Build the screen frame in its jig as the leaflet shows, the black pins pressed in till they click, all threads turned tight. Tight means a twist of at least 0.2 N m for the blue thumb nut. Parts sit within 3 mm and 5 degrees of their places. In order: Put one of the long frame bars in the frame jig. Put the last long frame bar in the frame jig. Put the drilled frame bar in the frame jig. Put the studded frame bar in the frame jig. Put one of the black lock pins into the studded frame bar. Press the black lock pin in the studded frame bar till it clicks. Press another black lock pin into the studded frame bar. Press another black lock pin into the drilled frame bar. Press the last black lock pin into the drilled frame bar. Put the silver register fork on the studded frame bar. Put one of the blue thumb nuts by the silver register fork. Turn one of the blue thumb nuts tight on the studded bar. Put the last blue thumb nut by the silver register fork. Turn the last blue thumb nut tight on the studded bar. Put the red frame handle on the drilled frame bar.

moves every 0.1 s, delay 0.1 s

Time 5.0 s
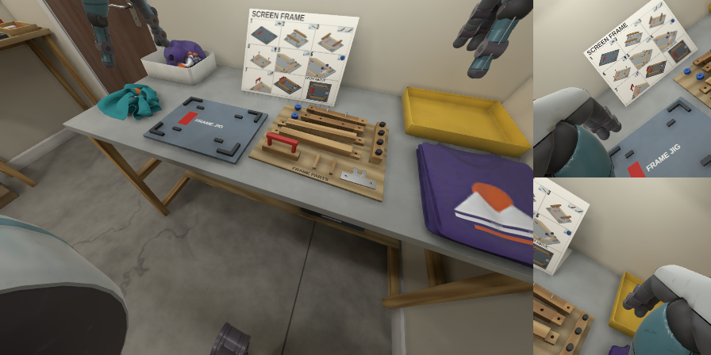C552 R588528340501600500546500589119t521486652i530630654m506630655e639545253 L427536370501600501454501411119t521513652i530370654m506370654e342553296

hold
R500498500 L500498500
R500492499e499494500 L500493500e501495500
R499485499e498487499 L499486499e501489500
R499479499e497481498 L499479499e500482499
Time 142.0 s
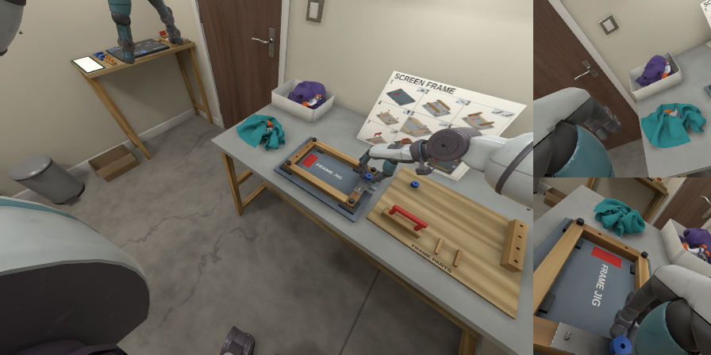C552 R595634356500600500445500584018t521537653i534575655m509575654e650541239 L432537380501600501454501411119t521513652i530370654m506370654e346552304

R500500500500526500500e503507492
R501500500501527500500e503526489
R501499501501527500500e502536488
R502499501501527500500e499540491
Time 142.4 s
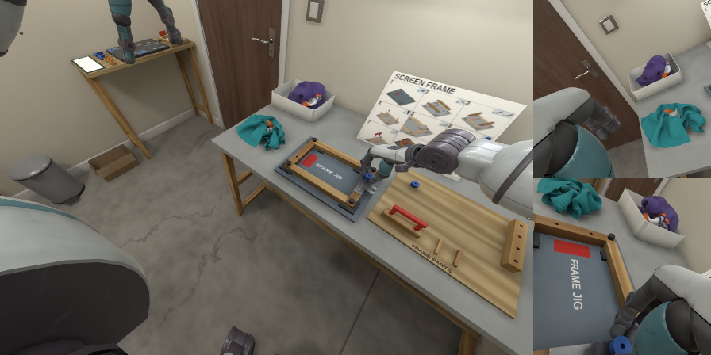C552 R595633356499600500481500598018t521537653i534575655m509575655e652543236 L432538380501600501454501411119t521513652i530370654m506370654e346553304

R501500500500531499500e496535498
R501500499500537499500
R500500499500541499500
R499500499500547499500e485516529
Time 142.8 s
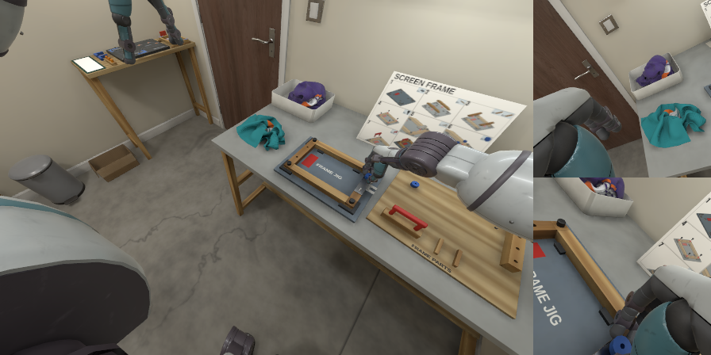C552 R595634356499600500529500596018t522537653i534575655m509575654e650557235 L432538380501600501454501411119t521513652i530370654m506370654e346553304

R498501499500554499500t502512497i499493498
R499501500499559499500t501505499i499497499m500498499e470519549
R499501501498560499500t500499500i499500500m500501500
R499501500498543498500i500501500e472514538
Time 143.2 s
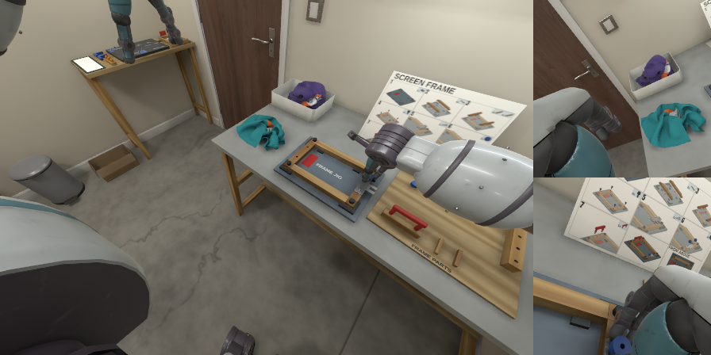C552 R595633356498600502588501547019t521536653i534576655m509575654e642565248 L432537380501600501454501411119t521513652i530370654m506370654e346552304

R498501499498519498500t501500500m500501500
Rt501500500i500502500m500501500
Rt501499500i500502500m500502500
Rt500497500i500504500m500504500
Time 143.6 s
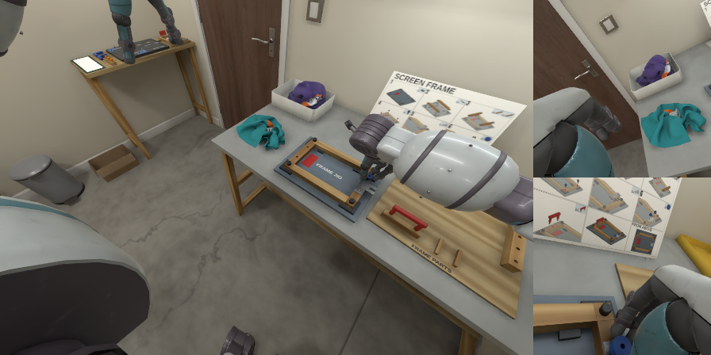C552 R595634356500600501598500521022t522535654i534577655m509577655e635569258 L432538380501600501454501411119t521513652i530370654m506370654e346552304

Rt500496500i500503500m500503500
R500501501t500499500i500503500m500503500
R500501501500500500500t500501500
Rt500502500
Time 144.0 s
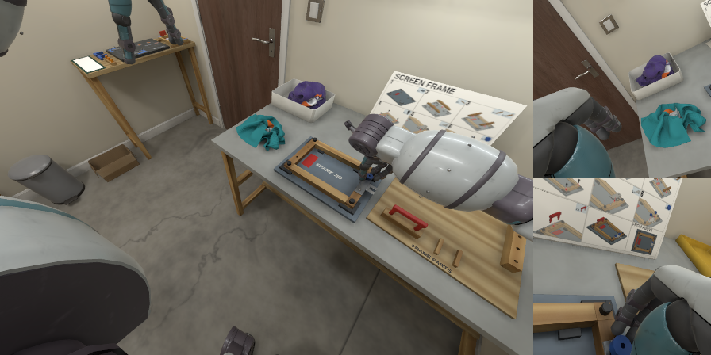C552 R595634356500600500598500521029t522532654i534581655m509581655e635569258 L432538380501600501454501411119t521513652i530370654m506370654e346552304

Rt500502500
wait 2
R499499500500476500500
R498498499499451500500e528481464
R500497497500441500500e534476453
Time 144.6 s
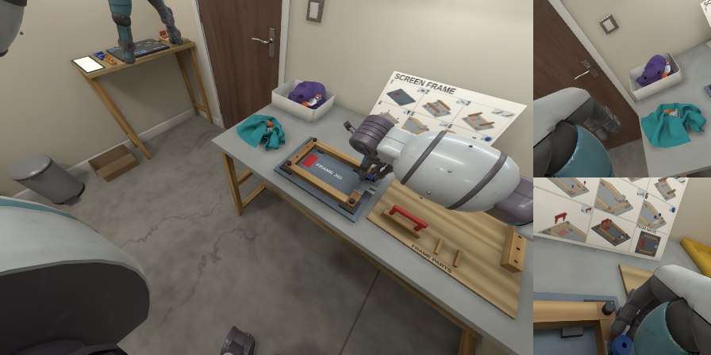C552 R595634356500600500594500533027t522534654i534581655m509581655e637568256 L432538380501600500454501411119t521513652i530370654m506370654e346552304

R501498497501441501500
R502499499501446501500e524483457
R502499501501452501500
R501499501501458502500
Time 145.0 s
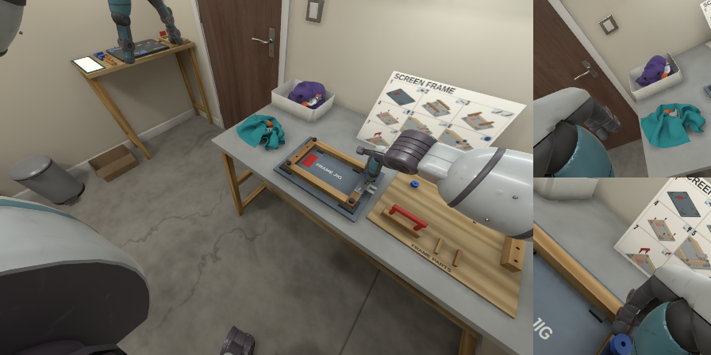C552 R594633356502600499539500592027t522534654i534581655m509582655e648559239 L432537380501600501454501411119t521513652i530370654m506370654e346553305

R501500500500464502500e508483487
R500499500501468502500e505471498
R500499500501471501500e502462506
R501499500500472501500e499462510
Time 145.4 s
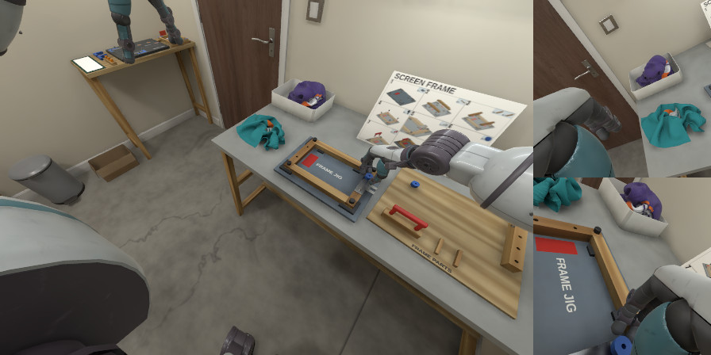C552 R594633356501600500485501599027t522534654i534581655m509582655e652550233 L432537380501600501454501411119t521513652i530370654m506370654e346552304

R501499500500473501500
R501500501500474501500e497496508
R500501500500474501500e497505507
R500499500500473501500
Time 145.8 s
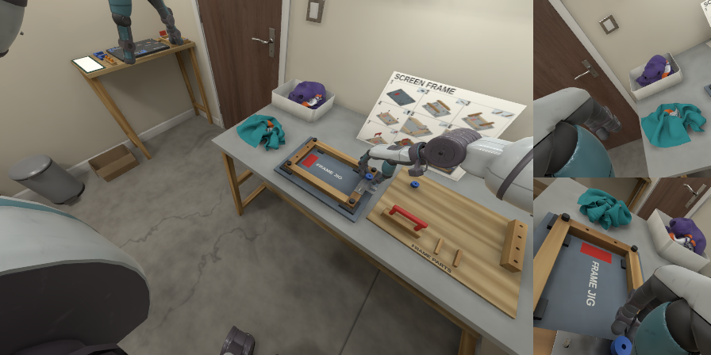C552 R595634356501600500448500586027t522534654i534581655m509582655e651542237 L432538380501600500454501411119t521513652i530370654m506370654e346553304

R500500499499471501500
R501501500499468501500e491521516
R502500501500464500500
R501500501500460500500
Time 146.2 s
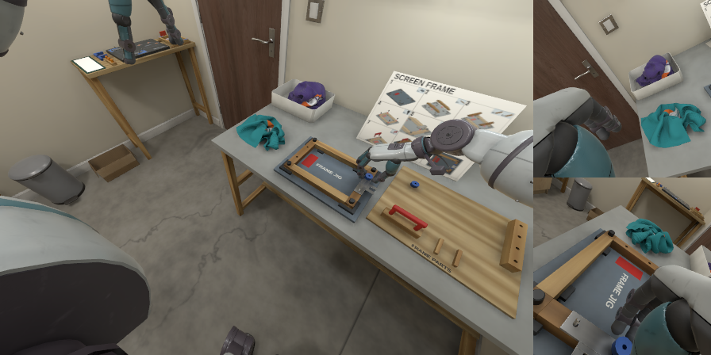C552 R595633356500600501418500557027t522534654i534581655m509582655e649549241 L432538380501600501454501411119t521513652i530370654m506370654e346553304

R501501501499454500500e477512540
R501501502499448499500
R500500503499444499500e463501556
R499500502499441498500
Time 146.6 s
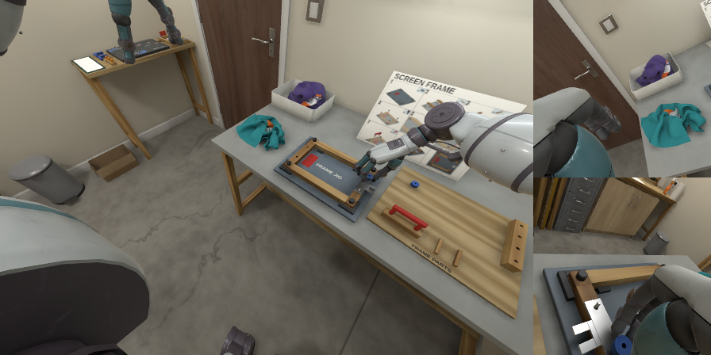C552 R596633356499600502400499494027t522534654i534581655m509582655e640554256 L432537380501600501454501411119t521513652i530370654m506370654e345552304

R499500502499440498500e457492553
R499500502499440498500
R500499502499440497500e465487537
R500501500499444497500t500503500i500498500m500498500
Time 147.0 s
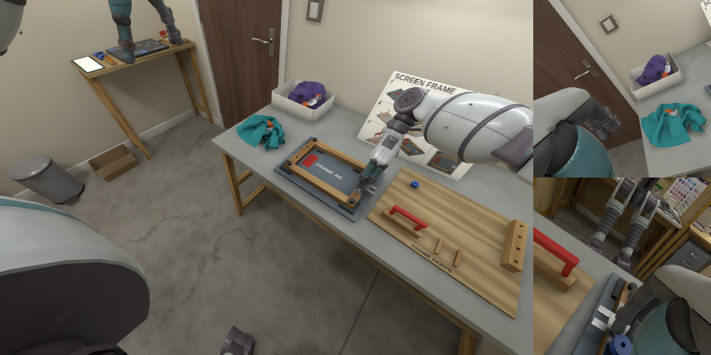C552 R596634357497600502440500420027t522534654i534581655m509582655e624553276 L432538380501600501454501411119t521513652i530370654m506370654e346552304

R500499501499464497500t500506500i500494500m500494500
R501500500499490497500
R502501500500522498500t500501500i500499500m500499500e504502496
R502501499500546499500t500504499i499498499m500500499
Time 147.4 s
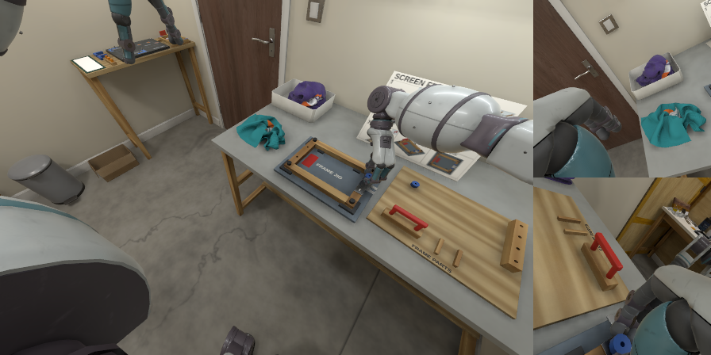C552 R595634357499600500487500401019t522538654i534578655m509577655e618550282 L432538380501600501454501411119t521513652i530370654m506370654e346552304

R502500499500558500500t501509497i499496498m500498498e527510473
R502501498500561500500t502514496i499493498m500494497
R501500498500561501500e540506454
R501499497500560501500t502513496i499492498m500494498
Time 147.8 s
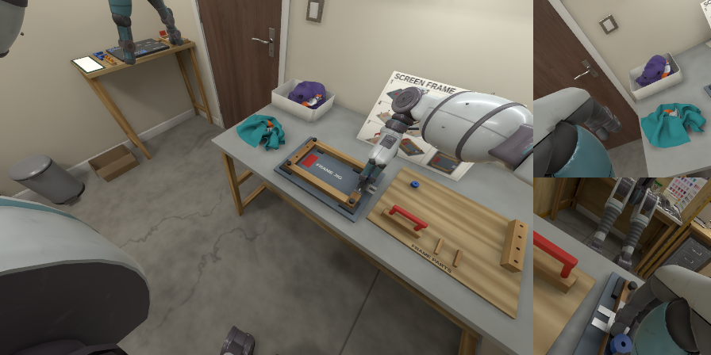C552 R596634357501600500423501436018t521540653i534578655m509577654e627553272 L432538380501600500454501411119t521513652i530370654m506370654e346553304

R500499498500559501500e539499445
R500499498501557501500
R499499498502550502500t503513496e529491452
R499499498502543502500
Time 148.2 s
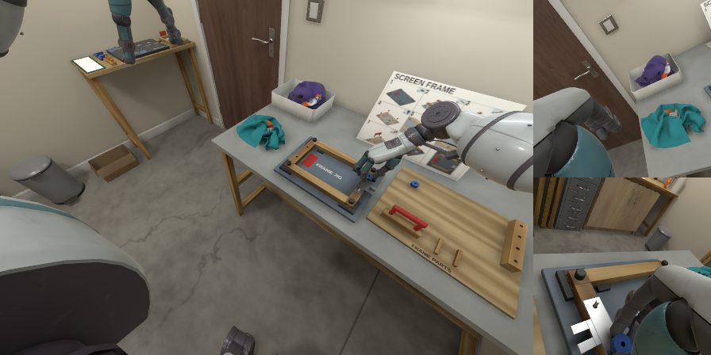C552 R595634356502600499401502516017t521540653i534578655m509577654e642553252 L432538380501600501454501411119t521513652i530370654m506370654e346553304

R498499499501539501500
R498499500501535500500e512479479
R498499500502529500500
R499499500501526500500
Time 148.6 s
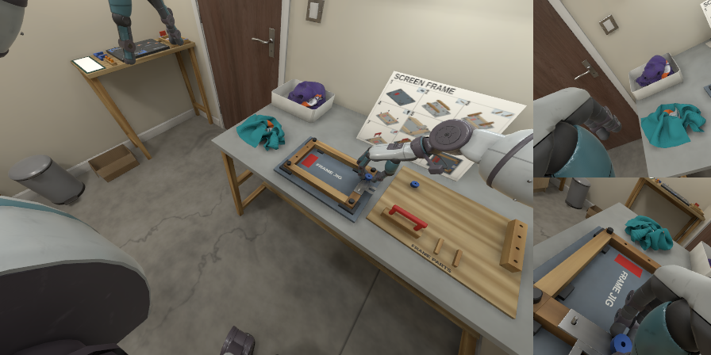C552 R595634356501600499426501567017t521540653i534578655m509576654e649546240 L432538380501600501454501411119t521513652i530370654m506370654e346553304

R500499500501525500500e503486494
R499499500501525500500e503499492
R499499500501526500500e504516488
R499499500500528500500e502530489
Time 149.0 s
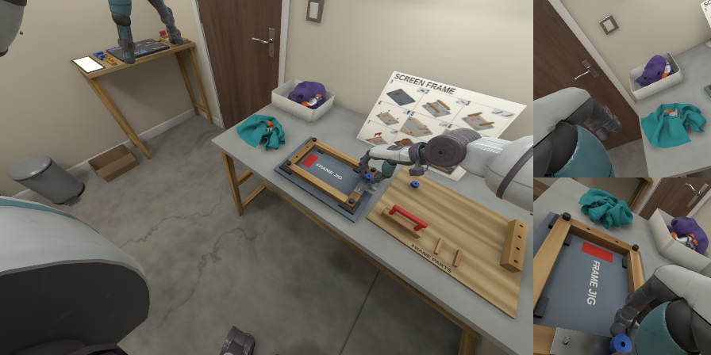C552 R595634356500600500456501590017t521539653i534577655m509576654e651541236 L432538380501600501454501411119t521513652i530370654m506370654e346553304

R500499501500529500500e500538489
R500499501501529499500e497541492
R499499501501532499500e494536499
R499499500501538499500
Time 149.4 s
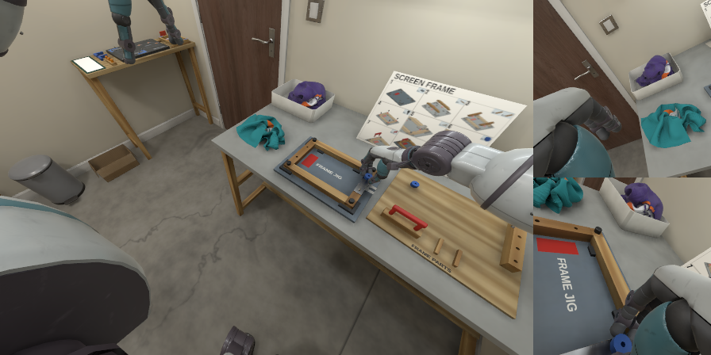C552 R595634356500600499495501600017t521540653i534578655m509576654e651555232 L432538380501600501454501411119t521513652i530370654m506370654e346553304

R499500500500543499500
R498500500500549499500e482518532
R498500501500555499500t502512497i499494498m499496498
R498500502499559498500t501505499i499497499m500498499e468520551
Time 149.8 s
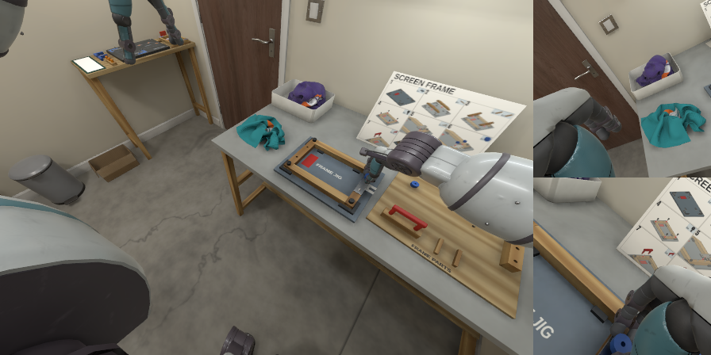C552 R595634356499600500554501584017t522540653i534578655m509576654e646566239 L432538380501600501454501411119t521513652i530370654m506370654e346553304

R499500502498559498500t500499500i500501500m501500500
R499500502499541498500m500501500e472514537
R499500501499518498500i500501500m500501500
Rt501500500i500501500m500501500
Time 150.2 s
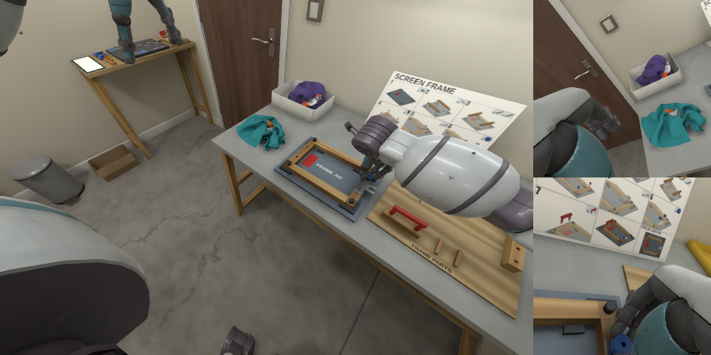C552 R595634356499600501597501524020t521538653i534579655m510578654e635574256 L432538380501600500454501411119t521513652i530370654m506370654e346552304

Rt501498500i500503500m500502500
hold
hold
R499500500500475500500m500501500
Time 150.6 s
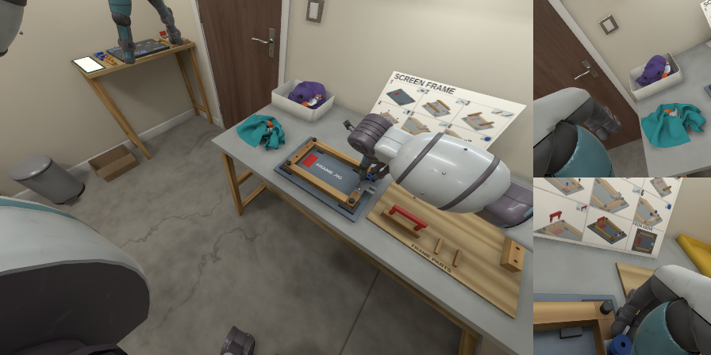C552 R594634357500600500598500521024t522536653i534581655m509580654e633574258 L432538380501600501454501411119t521513652i530370654m506370654e346552304

R499499499500451500500m500501500e531480462
R501497496500441500500
R502497497501441500500e531478451
R502499498501445501500
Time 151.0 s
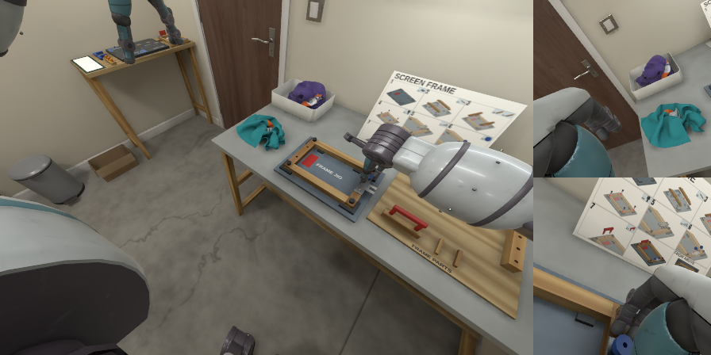C552 R594633356501600499572500569026t522536653i534582655m509581654e642567246 L432538380501600501454501411119t521513652i530370654m506370654e346553304

R502498501501451502500e519481466
R502499501501457502500t500499500
R502499501501463502500e509480487
R500500499500467502500e506470498
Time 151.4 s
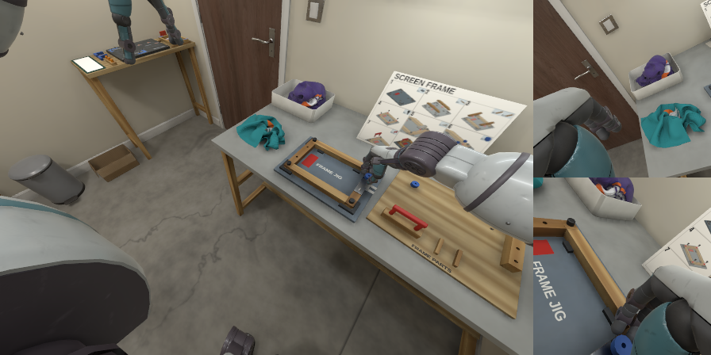C552 R595633356502600499508500600026t522535653i534582655m509581654e650560233 L432538380501600501454501411119t521513652i530370654m506370654e346553304

R500499500500469501500e503461507
R501498501500470501500e501464509
R501498501500472501500
R501500500500473501500e498500505
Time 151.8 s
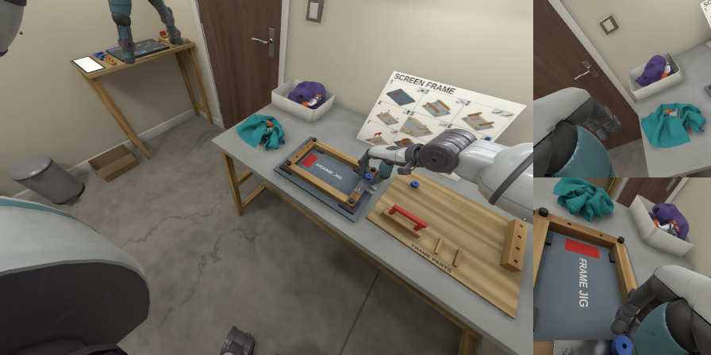C552 R594633356502600500462501593026t522535653i534582655m509581654e652546235 L432537380501600501454501411119t521513652i530370654m506370654e346552304

R501500499500473501500e496507508
R500499499500472501500e495510510
R500500500500469501500
R500501501499465501500e489518519
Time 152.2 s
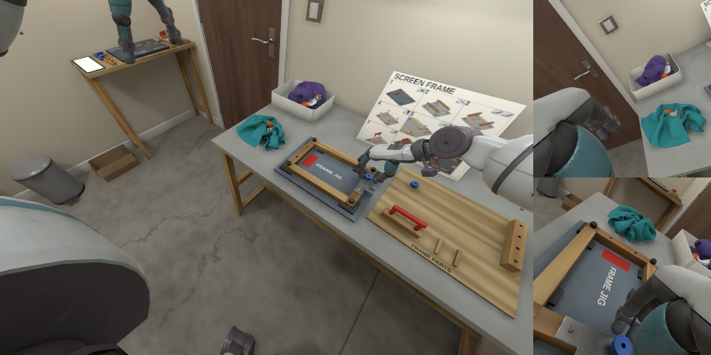C552 R595633356501600501429500571026t522535653i534582655m509581654e650548238 L432538380501600501454501411119t521513652i530370654m506370654e346552304

R501501501499462501500
R501500501499457500500e480511535
R501501501499451500500
R501499502499445499500e466503554
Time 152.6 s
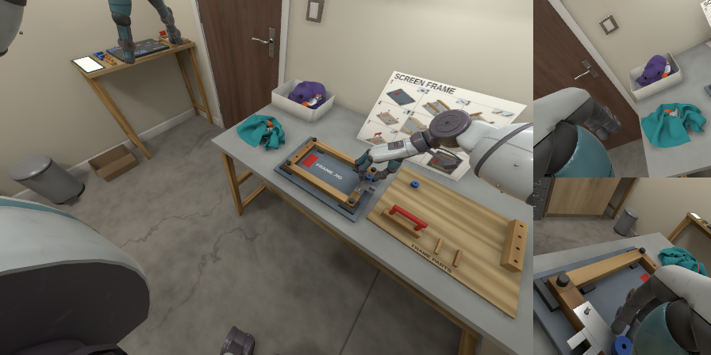C552 R595634356500600501403499523027t522535653i534582655m509581654e644555248 L432538380501600501454501411119t521513652i530370654m506370654e346552304

R500500502499442499500
R500499503499441498500e458493555
R499500502499440498500
R499499502499439498500e462487542
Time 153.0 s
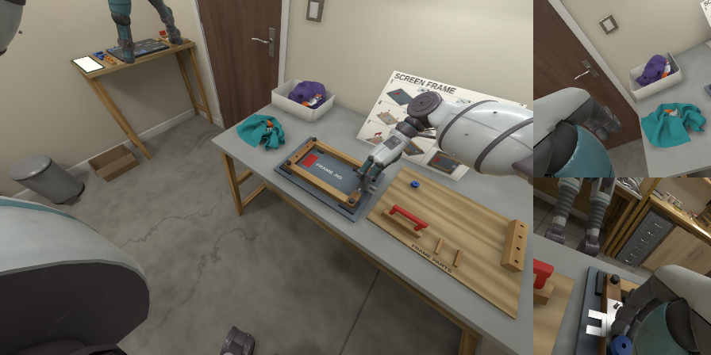C552 R596634356498600502417499444027t522535653i534582655m509581654e630556269 L432537380501600500454501411119t521513652i530370654m506370654e346552304

R499500501499440497500
R500499501499453497500t500503500i500496500m500497500
R500500501499476498500t500504500i500495500m500496500e489492510
R501501500500506498500t500504500i500494500m500496500
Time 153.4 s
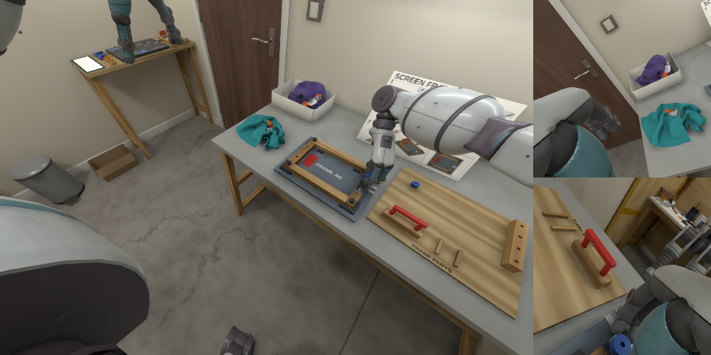C552 R595634357498600500484500401026t522535653i534581655m509581654e618551282 L432537380501600500454501411119t521513652i530370654m506370654e346552304

R502500500500536498500t500504500i500496500m500496500
R503501498499554499500t500503500i499499499m500501500e521512479
R502500499500560500500t501504499i499497499m500499499
R501500498500561501500t501509497i499495498m499496498e538508458
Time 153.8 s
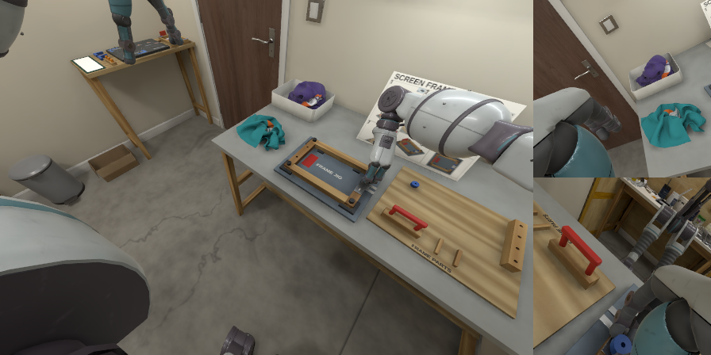C552 R596634357500600500448500414019t521538653i534577655m509578655e622554278 L432538380501600501454501411119t521513652i530370654m506370654e346553304

R501499498500561501500t502512496i499492498m499493497
R501499498501560501500e541502445
R500499498501557501500t502512497m500494498
R499498498501553502500e533493446
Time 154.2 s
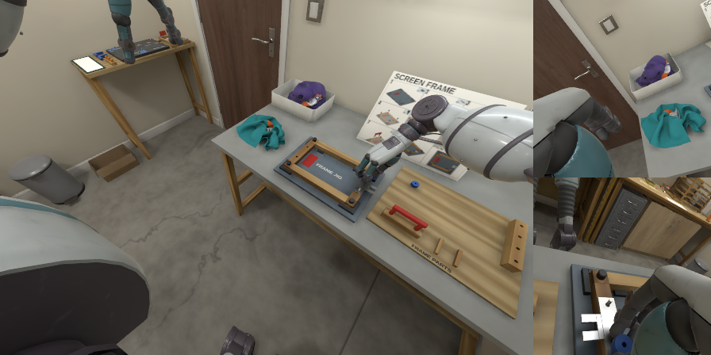C552 R596634356501600500401501485016t521540652i534576654m508577653e637556260 L432538380501600501454501411119t521513652i530370654m506370654e346553304

R498499498502547502500
R498499499502542501500
R498499499501538501500e515482472
R498498500501532501500
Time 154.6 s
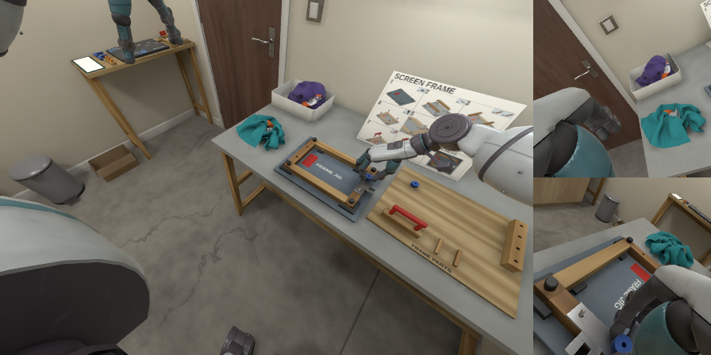C552 R595634356501600500415501552016t521540653i534576654m509576654e648552242 L432537380501600501454501411119t521513652i530370654m506370654e346553304

R499498500501528500500e507472489
R500499501501526500500
R500499501501525500500
R499499500501525500500e503495493
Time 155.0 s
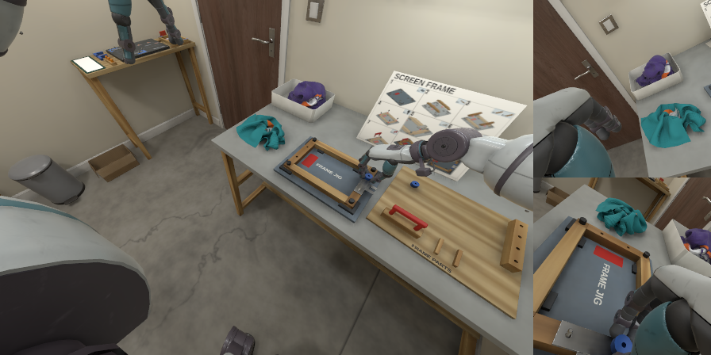C552 R595634356500600500445500583016t521539653i534575654m509576654e651542238 L432538380501600501454501411119t521513652i530370654m506370654e346552304

R499499499501526500500e503515490
R499499500500527500500e502532489
R500499501500528499500e500539490
R501499501501530499500
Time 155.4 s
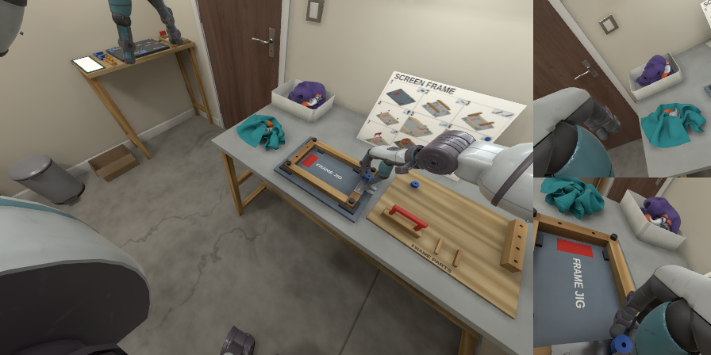C552 R594634356500600499479500598016t521539653i534575654m509576654e652546234 L432538380501600501454501411119t521513652i530370654m506370654e346553304

R500499500501535499500
R498499500500539499500
R498500500500543499500
R498500501500550499500e480518536
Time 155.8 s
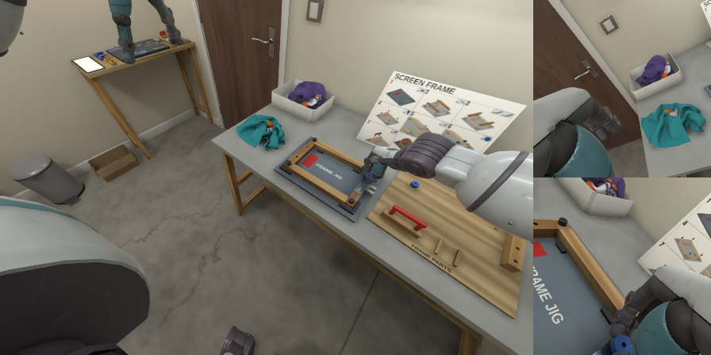C552 R595634356500600500528500596016t521540653i534576654m509576654e650558236 L432538380501600501454501411119t521513652i530370654m506370654e346552304

R498500501499557499500t502508498i499496499m500497499
R499500502499560498500t500502500i500499500m500499500e466520552
R499500501498553498500t500499500i500501500m500501500
R499500501498531498500
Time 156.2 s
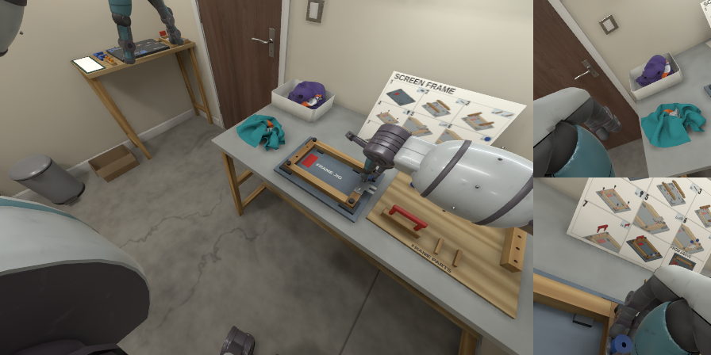C552 R594634357499600501588501547017t521539653i534576655m509577654e640566252 L432538380501600501454501411119t521513652i530370654m506370654e346552304

Rt501499500i500501500m500501500
R500500499499502499500i500501500
Rt501497500i500503500m500503500
R499500499i500504499
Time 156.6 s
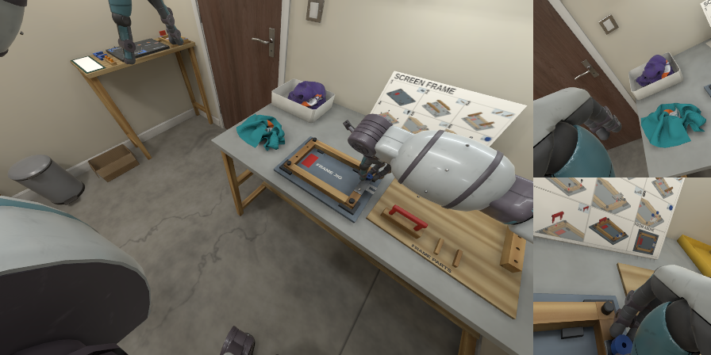C552 R594634357500600500598500521020t521537653i534577655m509579654e634569259 L432538380501600501454501411119t521513652i530370654m506370654e346552304

hold
R500500500499496500500i500501500m500500499
R500500499500475500500i500501501m500499500e516487483
R501499498500453500500m500500501
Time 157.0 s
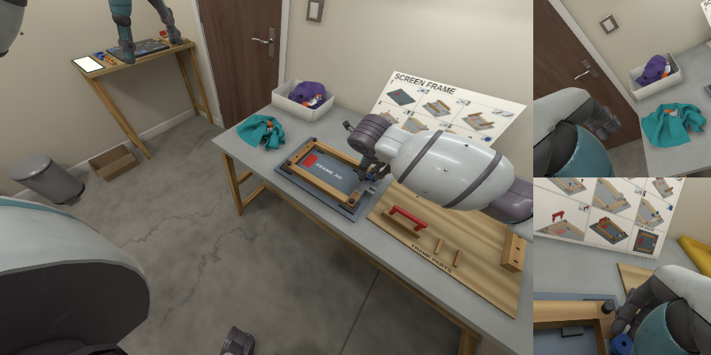C552 R594634357500600499597500523026t521535653i534581654m509581654e634569258 L432538380501600500454501411119t521513652i530370654m506370654e346553304

R502498497501442500500i499500500m500500501e534477452
R502498498501441501500
R502498499501446501500e524481457
R502499500501452501500
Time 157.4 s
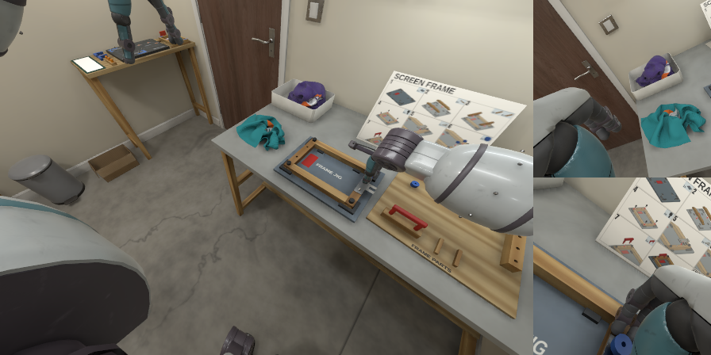C552 R594634356502600499555500583026t521535653i534581655m509581655e646561243 L432537380501600501454501411119t521513652i530370654m506370654e346553304

R501498501501458502500
R501500500501464502500e508482487
R501498501501468502500e505470498
R501499500500471501500e502462506
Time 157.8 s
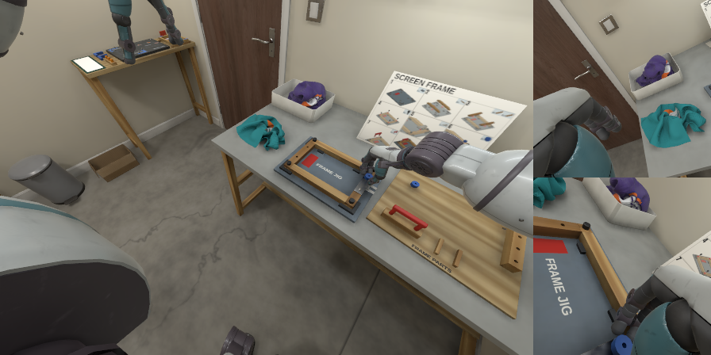C552 R594634356502600500496500600026t521535653i534581654m509581655e651554233 L432538380501600501454501411119t521513652i530370654m506370654e346553304

R500499500500472501500m500501500e499462510
R501499500500473501500
R502499501500474501500e498496506
R501501500500474501500e497505507
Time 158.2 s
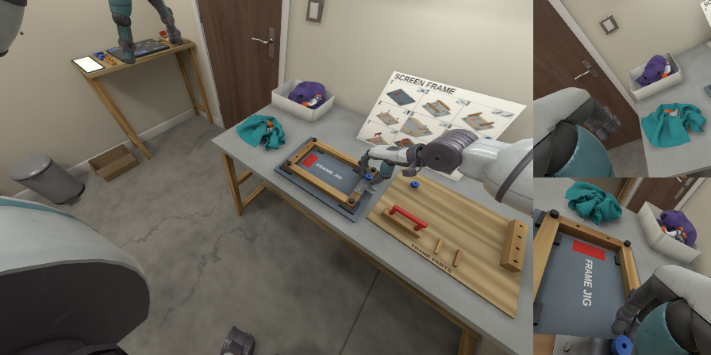C552 R595634356502600501456500590026t521535653i534581654m509582655e652541236 L432538380501600501454501411119t521513652i530370654m506370654e346553304

R500500500500474501500
R500499500500473501500
R500501499499468501500e492522514
R501500501500464500500
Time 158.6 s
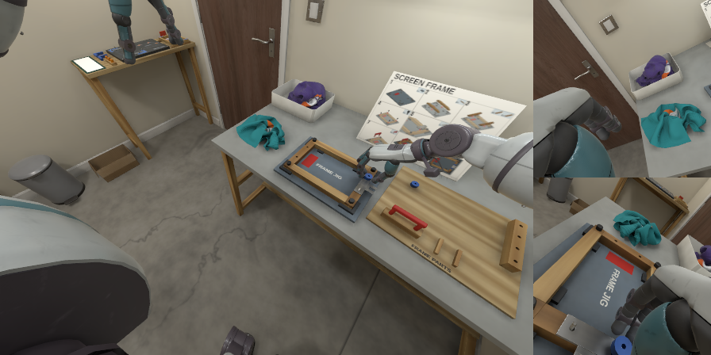C552 R595634356501600501425499567026t521535653i534581654m509582655e650546239 L432538380501600501454501411119t521513652i530370654m506370654e346553304

R501500502500461500500
R501501501499454500500e476512542
R501500502499447499500
R500499503499442499500e462502557
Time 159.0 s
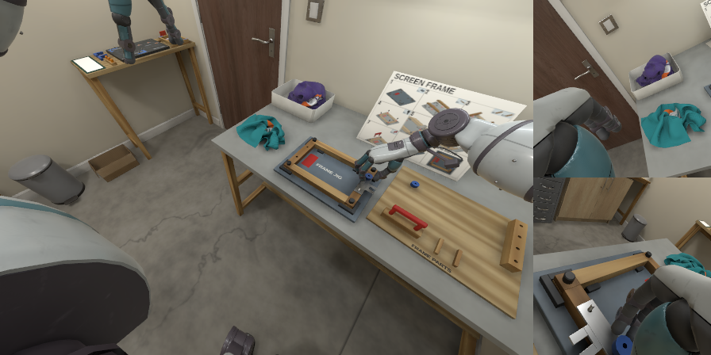C552 R595634356499600502401499514027t521535653i534581654m509582655e643553251 L432538380501600501454501411119t521513652i530370654m506370654e346552304

R500501502499440499500e458498557
R499500503499440498500
R500499502499440497500e459490546
R499500501499440497500
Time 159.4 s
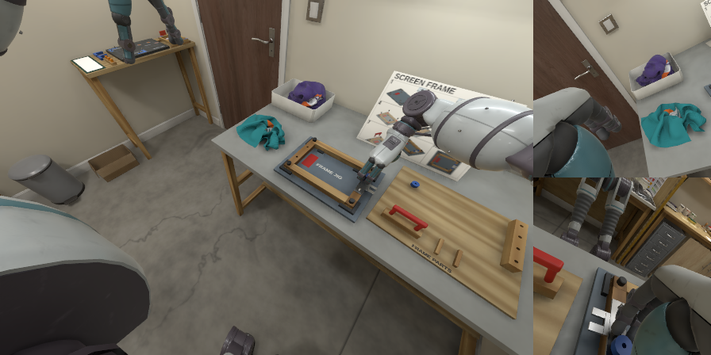C552 R596634357497600502424499434027t521535653i534581654m509582655e628554272 L432538380501600501454501411119t521513652i530370654m506370654e346552304

R500499501499444497500t500501500i500499500m500498500e474485527
R500500501499464497500t500504500i500495500m500494500
R501500501500490498500
R502500500500522498500t500504500i500495500m500495499
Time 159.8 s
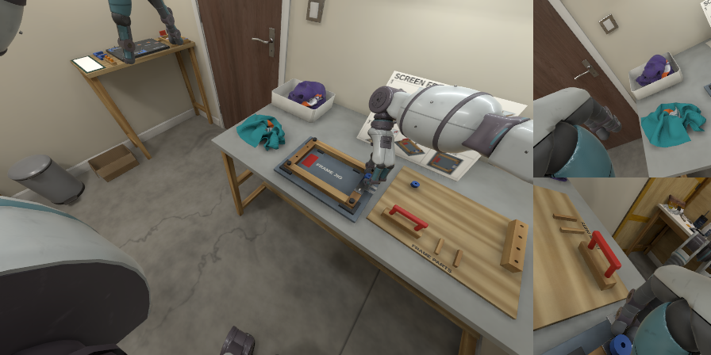C552 R595634357497600500488499401024t521536653i534580655m509580655e618549283 L432538380501600500454501411119t521513652i530370654m506370654e346552304

R503500499500546499500t500502500i500499500m500499499e516510484
R502501499500558500500t501507498i499497499m500496498
R502500499500561500500t502512496i499496498m500495497e535508462
R501500498500561501500t502512496i499495498m500493497e540505455
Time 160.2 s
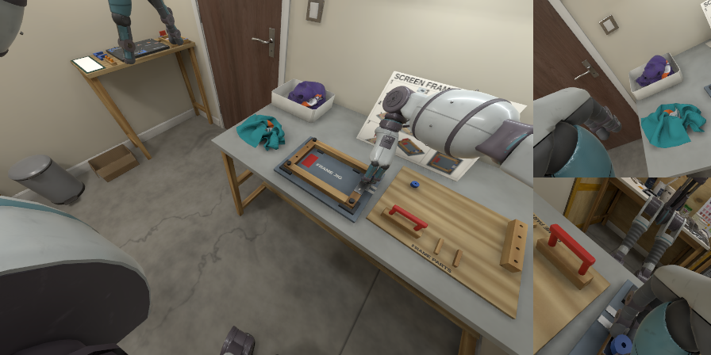C552 R596634357500600501440500420019t521539653i534577655m509578655e623553277 L432538380501600501454501411119t521513652i530370654m506370654e346553304

R501499498500561501500t501512497i499494498m500492498
R500499498501560501500m500493498e541500443
R499499498501558501500
R499499498501551502500e529489452
